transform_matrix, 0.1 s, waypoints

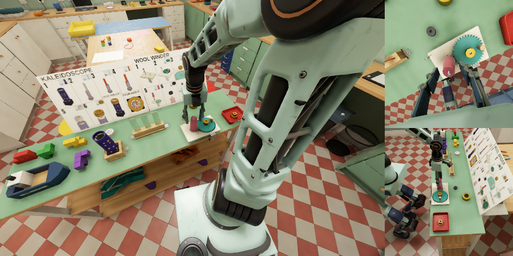R 405 26 871, 1 0 -100, 0 -100 0, 58. Camera -7 120 1353, 59 -12 -80, -20 -98 0
matrix: 1.000 0.002 0.009 0.405 0.002 -1.000 0.000 0.026 0.009 0.000 -1.000 0.871; gripper: 0.058

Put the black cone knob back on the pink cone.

matrix: 0.976 0.218 0.008 0.405 0.218 -0.976 0.002 0.027 0.009 0.000 -1.000 0.912; gripper: 0.050
